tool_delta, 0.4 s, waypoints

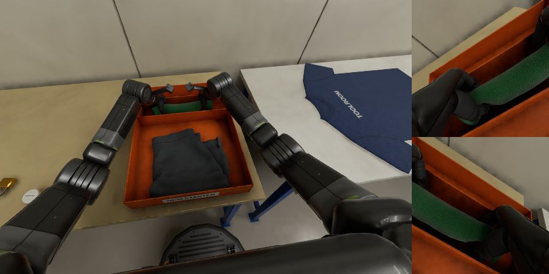R -17 554 568, -17 98 -7, -19 4 98, 17, tips 15 29 124, 21 61 126, 4 61 125, -13 56 122, -28 57 109. L -183 554 545, 18 98 -3, 9 -4 -100, 12, tips 16 -30 125, 22 -58 126, 4 -57 126, -13 -52 122, -28 -53 109. Base. Head -8 52. Camera 586, 0 81 59, 100 0 0

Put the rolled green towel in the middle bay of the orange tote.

R498502509501500500497t500502500i500499500m500500500r500500500l500500500 L499498509499500500488t499497499i500502499m500501499r500502499l500499500 B500500500
